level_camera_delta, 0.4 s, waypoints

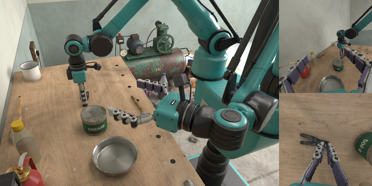R -242 583 753, 0 100 0, 25 0 -97, 10. L -36 328 438, -85 7 53, 53 -5 85, 116. Camera 619, 0 59 81, 100 -1 0

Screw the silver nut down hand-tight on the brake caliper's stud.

R500502500500617500497 L500500500
